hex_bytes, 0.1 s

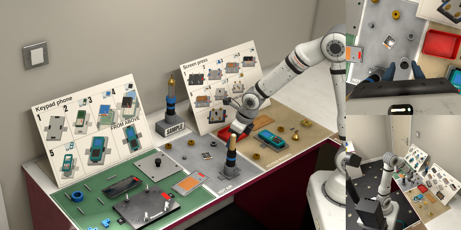R 258 1149 1613, -24 96 15, 51 0 86, 44. Base. Camera 1223, 2 54 84, 100 -3 0

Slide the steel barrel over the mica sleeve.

7FA80084480080080098A800800800
